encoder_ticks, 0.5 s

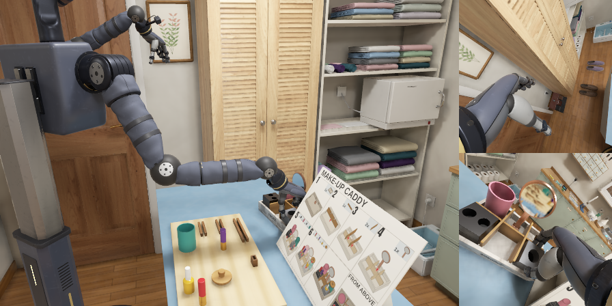R joints -3 30 45 69 -149 50 166, 365 -702 75, 3 -5 -100, 79 -61 5, 52, tips 15 12 124, 24 80 125, 6 79 125, -10 43 56, -22 42 51. L joints 103 20 -71 87 67 -98 62, 591 41 577, 0 0 -100, -100 0 0, 96, tips 15 12 123, 21 -106 124, 4 -106 125, -13 -107 122, -28 -104 102. Torso joints 917. Base. Camera -603 -1008 632, 82 47 -32, 49 -87 -3
2012,2391,2558,2833,351,2615,3939,52,15,12,124,24,80,125,6,79,125,-10,43,56,-22,42,51,3219,2272,1239,3034,2806,930,2748,96,15,12,123,21,-106,124,4,-106,125,-13,-107,122,-28,-104,102,917,0,0,2048

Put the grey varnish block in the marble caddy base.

2012,2391,2557,2833,351,2616,3939,59,15,8,124,24,84,125,6,83,126,-10,43,56,-21,42,52,3219,2272,1240,3034,2806,929,2748,96,15,12,123,21,-106,124,4,-106,125,-13,-107,122,-28,-104,102,917,0,0,2048
